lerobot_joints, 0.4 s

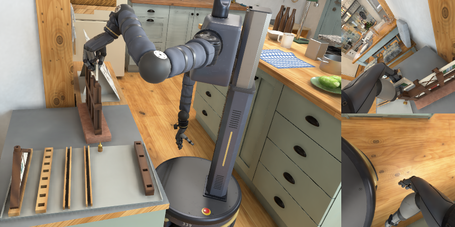R joints 21 25 -126 40 -124 11 -94, 121 -310 288, -65 17 -74, 69 -29 -67, 96, tips 15 -12 123, 21 106 124, 4 106 125, -13 107 122, -28 104 102. L joints 94 73 -74 127 66 -102 82, 458 346 1002, -1 -1 -100, -82 -58 1, 4, tips 15 -36 124, 24 -54 125, 6 -55 125, -10 -42 56, -22 -41 51. Torso joints 602. Base. Camera -10 1325 1413, 14 -87 -48, -97 -22 12
{"right_j1.pos": 21.0, "right_j2.pos": 25.3, "right_j3.pos": -126.5, "right_j4.pos": 39.8, "right_j5.pos": -124.0, "right_j6.pos": 11.3, "right_j7.pos": -93.6, "right_grip.pos": 100, "right_thumb_x.pos": 14.9, "right_thumb_y.pos": -12.0, "right_thumb_z.pos": 123.1, "right_index_x.pos": 21.1, "right_index_y.pos": 105.7, "right_index_z.pos": 124.2, "right_middle_x.pos": 4.0, "right_middle_y.pos": 106.3, "right_middle_z.pos": 125.3, "right_ring_x.pos": -12.5, "right_ring_y.pos": 106.7, "right_ring_z.pos": 121.6, "right_little_x.pos": -28.2, "right_little_y.pos": 104.4, "right_little_z.pos": 102.2, "left_j1.pos": 93.6, "left_j2.pos": 73.4, "left_j3.pos": -74.0, "left_j4.pos": 127.4, "left_j5.pos": 65.8, "left_j6.pos": -102.5, "left_j7.pos": 81.9, "left_grip.pos": 4, "left_thumb_x.pos": 14.9, "left_thumb_y.pos": -35.9, "left_thumb_z.pos": 123.9, "left_index_x.pos": 24.0, "left_index_y.pos": -54.3, "left_index_z.pos": 125.3, "left_middle_x.pos": 6.4, "left_middle_y.pos": -54.9, "left_middle_z.pos": 125.3, "left_ring_x.pos": -10.1, "left_ring_y.pos": -42.1, "left_ring_z.pos": 56.2, "left_little_x.pos": -22.0, "left_little_y.pos": -41.5, "left_little_z.pos": 50.9, "t1.pos": 602.1, "forward.pos": 0.0, "left.pos": 0.0, "turn_left.pos": 0.0}

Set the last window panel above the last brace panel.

{"right_j1.pos": 21.0, "right_j2.pos": 25.3, "right_j3.pos": -126.4, "right_j4.pos": 39.9, "right_j5.pos": -124.1, "right_j6.pos": 11.3, "right_j7.pos": -93.5, "right_grip.pos": 100, "right_thumb_x.pos": 14.9, "right_thumb_y.pos": -12.0, "right_thumb_z.pos": 123.1, "right_index_x.pos": 21.1, "right_index_y.pos": 105.6, "right_index_z.pos": 124.3, "right_middle_x.pos": 3.9, "right_middle_y.pos": 106.3, "right_middle_z.pos": 125.3, "right_ring_x.pos": -12.6, "right_ring_y.pos": 106.7, "right_ring_z.pos": 121.6, "right_little_x.pos": -28.2, "right_little_y.pos": 104.3, "right_little_z.pos": 102.2, "left_j1.pos": 92.6, "left_j2.pos": 73.3, "left_j3.pos": -74.6, "left_j4.pos": 127.4, "left_j5.pos": 64.8, "left_j6.pos": -102.4, "left_j7.pos": 82.7, "left_grip.pos": 0, "left_thumb_x.pos": 15.9, "left_thumb_y.pos": -45.7, "left_thumb_z.pos": 120.8, "left_index_x.pos": 22.6, "left_index_y.pos": -49.5, "left_index_z.pos": 123.7, "left_middle_x.pos": 5.9, "left_middle_y.pos": -48.9, "left_middle_z.pos": 122.4, "left_ring_x.pos": -10.6, "left_ring_y.pos": -41.5, "left_ring_z.pos": 56.9, "left_little_x.pos": -21.7, "left_little_y.pos": -41.5, "left_little_z.pos": 50.8, "t1.pos": 602.1, "forward.pos": 0.0, "left.pos": 0.0, "turn_left.pos": 0.0}
